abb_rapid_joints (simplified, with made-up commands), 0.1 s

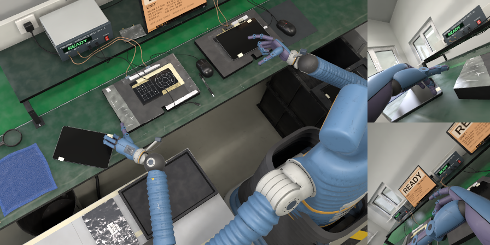R joints 31 42 -25 142 18 -45 127, 594 -77 245, 33 94 4, 94 -33 -3, 85, tips 15 -27 139, 15 111 142, 6 34 81, -9 31 71. L joints -13 58 15 127 -8 -54 88, 631 603 24, 68 13 -72, -55 -56 -62, 0, tips 85 -62 121, 20 -38 134, 6 -80 142, -10 -81 138. Torso joints 232. Camera -50 768 1678, 33 -25 -91, -54 -84 4
T_ROB_R: MoveAbsJ [30.5,41.9,-25.0,142.2,18.4,-45.1,127.3], v10, fine, tool0;
T_ROB_R: g_MoveTo 84.6;
T_ROB_R: Set_thumb [15.0,-27.0,138.7];
T_ROB_R: Set_index [15.1,110.9,142.2];
T_ROB_R: Set_middle [6.3,34.3,80.7];
T_ROB_R: Set_ring [-9.1,31.4,70.9];
T_ROB_L: MoveAbsJ [-13.5,58.5,14.8,126.7,-8.4,-54.4,88.3], v10, fine, tool0;
T_ROB_L: g_MoveTo 0.0;
T_ROB_L: Set_thumb [85.5,-61.7,121.0];
T_ROB_L: Set_index [20.2,-38.4,133.7];
T_ROB_L: Set_middle [5.9,-80.3,142.3];
T_ROB_L: Set_ring [-10.5,-80.8,137.8];
Set_torso [231.9];

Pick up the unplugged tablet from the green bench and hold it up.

T_ROB_R: g_MoveTo 84.7;
T_ROB_R: Set_index [15.1,110.8,142.2];
T_ROB_R: Set_middle [6.2,34.3,80.5];
T_ROB_R: Set_ring [-9.1,31.3,71.6];
T_ROB_L: MoveAbsJ [-13.6,58.5,14.9,126.7,-8.1,-54.2,88.3], v10, fine, tool0;
T_ROB_L: Set_thumb [85.4,-61.9,121.1];
T_ROB_L: Set_index [20.1,-38.2,133.9];
T_ROB_L: Set_middle [6.0,-80.4,142.2];
T_ROB_L: Set_ring [-10.5,-80.7,137.7];
